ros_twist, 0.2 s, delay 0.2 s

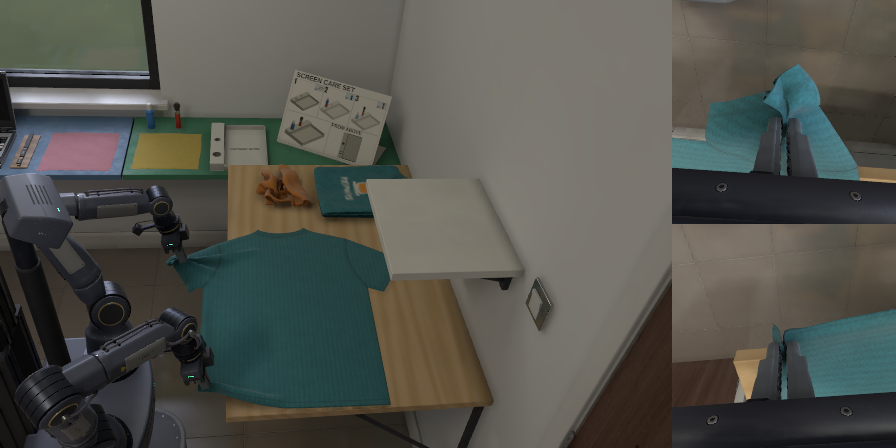R 333 -104 854, 22 -1 -97, 3 100 0, 5. L 262 349 854, 23 -1 -97, 2 100 0, 5. Base. Camera 406 -1041 2172, 17 75 -64, 99 -15 9

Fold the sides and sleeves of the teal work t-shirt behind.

right_twist: {linear: {x: -0.010, y: -0.001, z: -0.002}, angular: {x: 0.01, y: 0.01, z: -0.01}}
right_gripper: {position: 0.006}
left_twist: {linear: {x: -0.006, y: 0.000, z: 0.003}, angular: {x: -0.03, y: 0.04, z: 0.00}}
left_gripper: {position: 0.007}
cmd_vel: {linear: {x: 0.000, y: 0.000}, angular: {z: 0.00}}
